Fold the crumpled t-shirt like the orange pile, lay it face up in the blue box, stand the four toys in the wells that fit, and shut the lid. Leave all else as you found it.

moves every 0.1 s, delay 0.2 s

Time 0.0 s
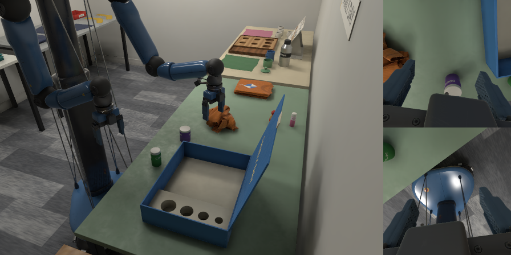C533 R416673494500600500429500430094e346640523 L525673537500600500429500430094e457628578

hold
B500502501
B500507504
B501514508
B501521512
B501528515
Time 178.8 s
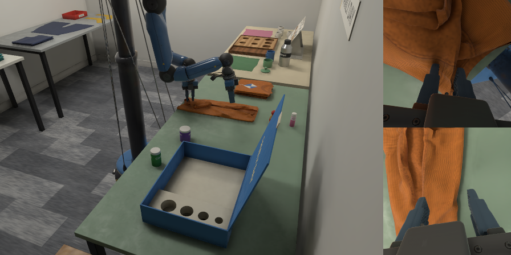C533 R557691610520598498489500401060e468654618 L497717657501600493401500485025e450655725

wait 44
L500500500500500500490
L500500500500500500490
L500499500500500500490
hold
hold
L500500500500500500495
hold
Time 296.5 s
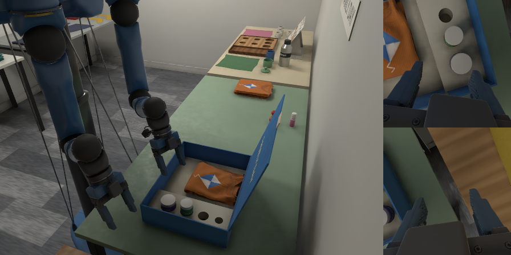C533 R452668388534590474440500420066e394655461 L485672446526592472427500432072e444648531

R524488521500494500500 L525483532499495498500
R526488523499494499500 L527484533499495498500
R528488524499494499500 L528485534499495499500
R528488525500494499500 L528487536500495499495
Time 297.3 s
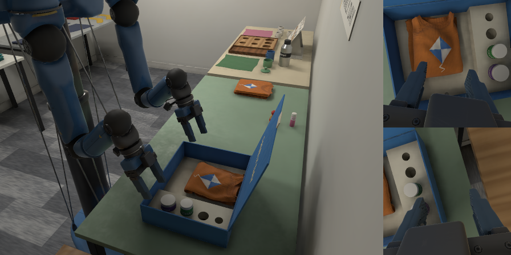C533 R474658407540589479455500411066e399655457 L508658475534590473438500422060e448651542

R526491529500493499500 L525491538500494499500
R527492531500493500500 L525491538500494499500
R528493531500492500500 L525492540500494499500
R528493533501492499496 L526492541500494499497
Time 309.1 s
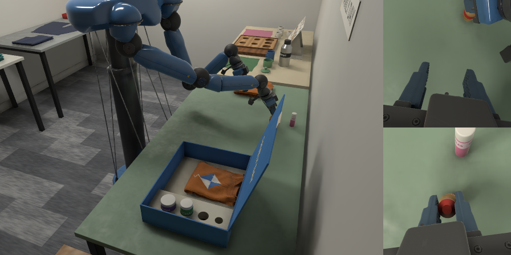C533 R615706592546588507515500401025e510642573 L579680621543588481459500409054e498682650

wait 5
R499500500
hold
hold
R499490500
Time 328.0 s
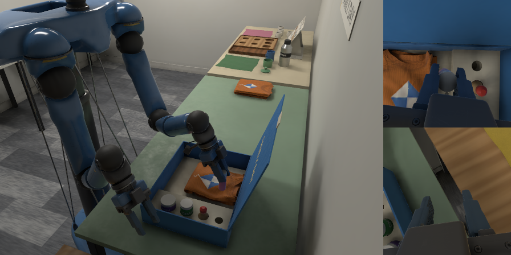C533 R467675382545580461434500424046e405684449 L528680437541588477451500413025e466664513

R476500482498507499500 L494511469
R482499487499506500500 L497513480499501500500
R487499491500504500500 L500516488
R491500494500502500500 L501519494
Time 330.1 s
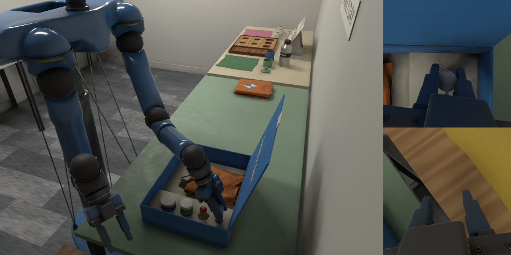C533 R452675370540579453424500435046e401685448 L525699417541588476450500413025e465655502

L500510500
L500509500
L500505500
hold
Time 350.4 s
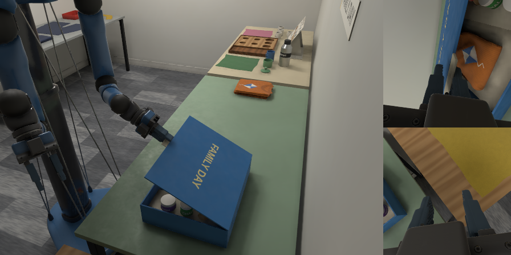C533 R409635387540579453424500435046e359645465 L479662470580551468453586518015e400644560

L491525504498500494500
L492524503498500494500
L493523502498500495500
L495522502498500495500
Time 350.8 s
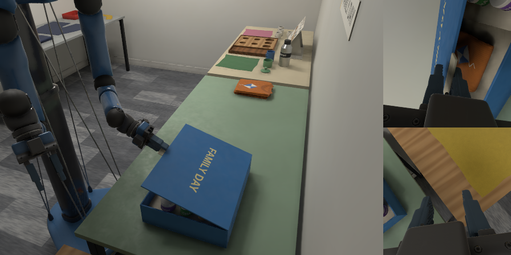C533 R409635387540579453424500435046e359645465 L475674472585542467461591515015e397645566

L496520502499500496500
L496518502499499496500
L497516501499499496500
L498514501499500497500
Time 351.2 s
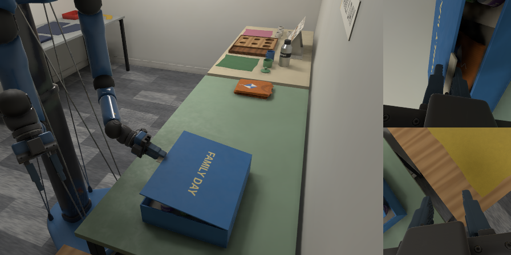C533 R409635387540579453424500435046e359645465 L473683473587535466467594513015e396645567

L499511501499500498500
L499509501499500498500
hold
hold
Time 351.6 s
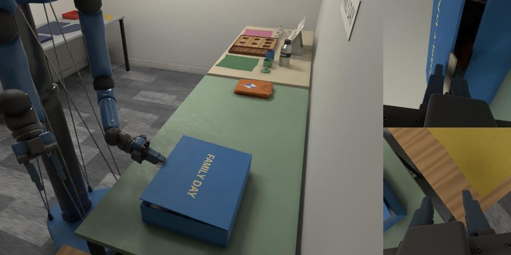C533 R409635387540579453424500435046e359645465 L472689473589530466472595511015e396645565

hold
L500500500
hold
L499503500
L497507501500500499500
L497509501499500498500
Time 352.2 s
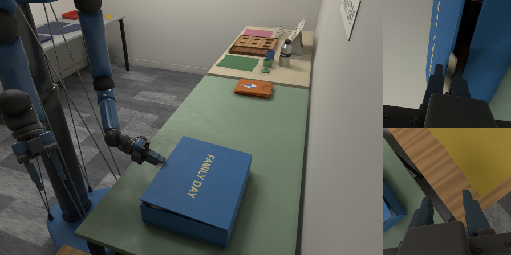C533 R409635387540579453424500435046e359645465 L472690473589529466472596510015e396645565

L498510501499500497500
L499509500
L499508500499500498500
L500506501
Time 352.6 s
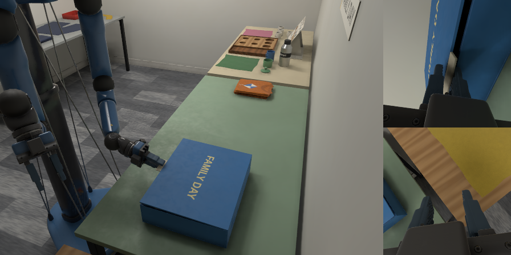C533 R409635387540579453424500435046e359645465 L471694474590527466475596510015e396645563

L500505501
L500503500
L500501500
hold
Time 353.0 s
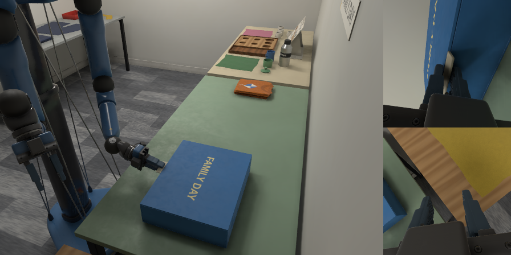C533 R409635387540579453424500435046e359645465 L471697474591525465477597509015e397644561

hold
R500500500500500500506 L494500503500499500507
R500500500500500500512 L489499505500499499513
L488499505
R500499501500500500518 L489498504500500500520
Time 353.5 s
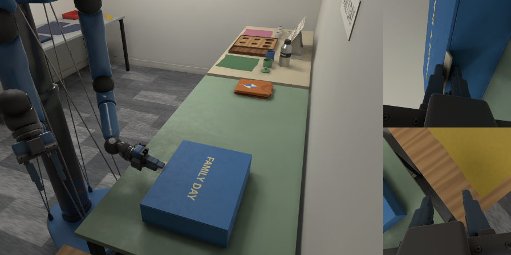C533 R409635387540579453424500435046e359645465 L470697474591525466477597509015e397644561

L489498504
R500500500500500500506 L490496505500501500513
L493488508500502502500
R499500500500500500506 L495479512500504504512
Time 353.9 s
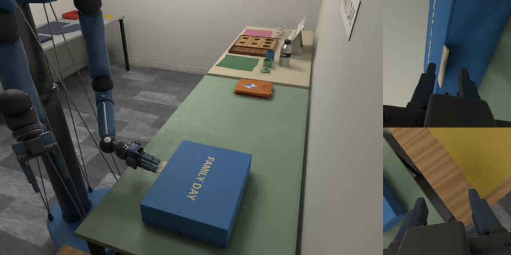C533 R409635387540579453424500435064e359645465 L464697476591524466477597509035e395645565

L498471517500504504500
R500499501500500500506 L502466521500504505512
L506467523501506507500
R500499500500500500506 L509470524500507508511
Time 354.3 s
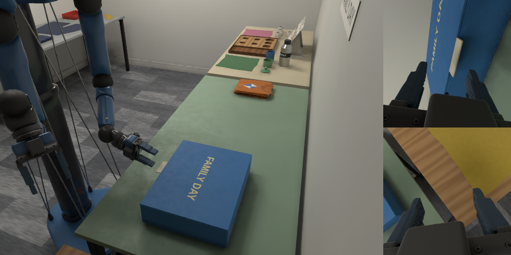C533 R409635387540579453424500435076e359645465 L462688481588529462473596510060e392646577

L511471527500507509500
R500500500500500500506 L512471531500507509511
L513472534500507508500
L513474535500507508500
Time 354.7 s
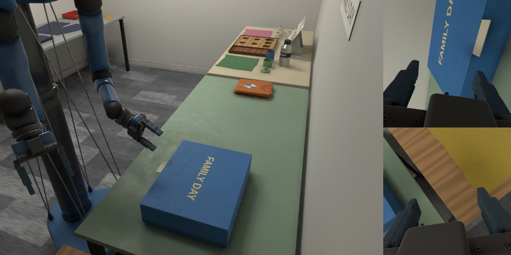C533 R409635387540579453424500435088e359645465 L466675493579540454462591514083e385645592

L508482523500505505500
L502493507
L500500500
hold
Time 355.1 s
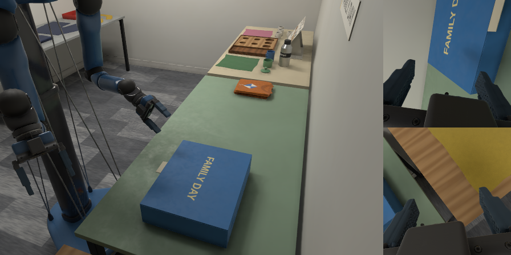C533 R409635387540579453424500435094e359645465 L471664506569548446454587518094e376644596

hold
hold
hold
hold
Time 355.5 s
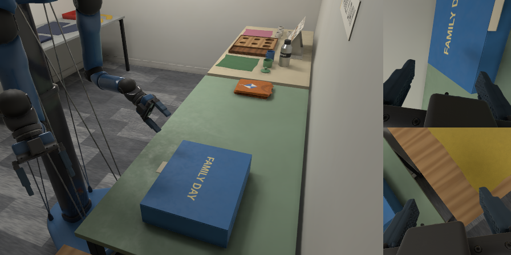C533 R409635387540579453424500435094e359645465 L471664506569548447454587518094e376644596

hold
hold
hold
hold
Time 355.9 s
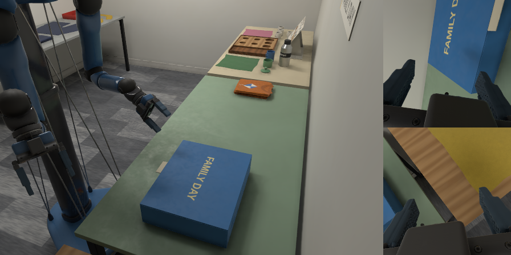C533 R409635387540579453424500435094e359645465 L471664506569548446454587518094e376644596

hold
hold
hold
hold
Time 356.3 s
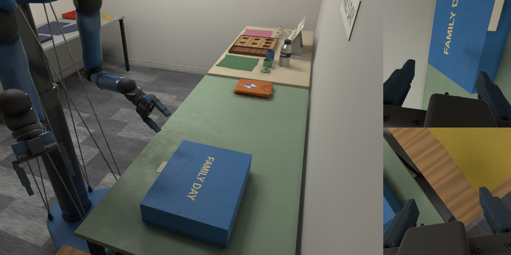C533 R409635387540579453424500435094e359645465 L471664506569548447454587518094e376644596

done
